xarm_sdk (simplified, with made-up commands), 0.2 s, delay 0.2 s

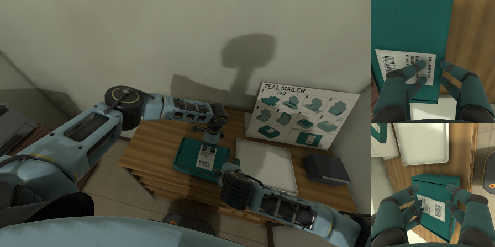R 350 -101 987, 54 -7 -84, -83 10 -54, 48, tips 19 -32 131, 19 32 131, -19 32 131, -19 -32 131. L 470 -17 943, -1 0 -100, 100 -1 -1, 24, tips 19 19 131, 19 -20 131, -19 -20 131, -19 21 131. Base. Camera 124 16 1545, 59 14 -79, 23 -97 0
right.set_servo_cartesian([350.0, -100.9, 986.8, -147.1, -0.1, -97.0])
right.set_gripper_position(367)
right.move_thumb(18.6, -32.1, 131.2)
right.move_index(18.6, 32.3, 130.9)
right.move_middle(-18.6, 31.7, 130.9)
right.move_ring(-18.6, -31.9, 131.0)
left.set_servo_cartesian([469.7, -17.3, 942.6, -179.2, 0.1, 89.4])
left.set_gripper_position(179)
left.move_thumb(18.5, 19.4, 130.6)
left.move_index(18.6, -20.3, 131.3)
left.move_middle(-18.6, -20.3, 131.2)
left.move_ring(-18.6, 21.4, 131.4)
base.move(0.0, 0.0, 0.0)

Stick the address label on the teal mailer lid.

right.set_servo_cartesian([367.8, -192.0, 1006.8, -164.0, 0.0, -94.3])
right.set_gripper_position(365)
right.move_middle(-18.6, 31.7, 130.7)
right.move_ring(-18.6, -32.2, 131.4)
left.set_servo_cartesian([422.6, -16.3, 956.4, -179.8, 0.0, 89.5])
left.set_gripper_position(229)
left.move_thumb(18.5, 22.8, 131.4)
left.move_index(18.6, -23.0, 130.8)
left.move_middle(-18.6, -22.4, 131.2)
left.move_ring(-18.6, 23.0, 131.3)
base.move(0.1, 0.0, 0.0)
